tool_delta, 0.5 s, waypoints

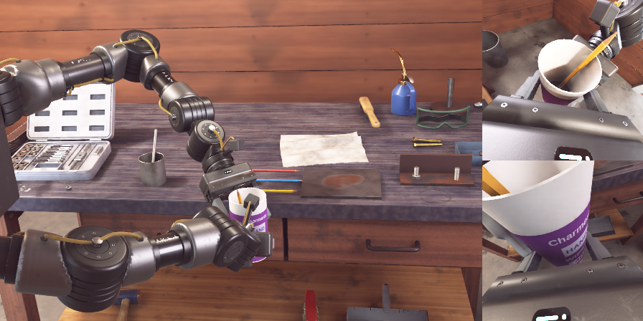R -23 744 1223, 12 50 86, 99 0 -13, 76. L -25 688 1225, 41 57 -71, -86 0 -50, 76. Camera 1609, -2 41 91, 100 6 0

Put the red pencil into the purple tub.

R500499500500500500494 L500500501500500500528
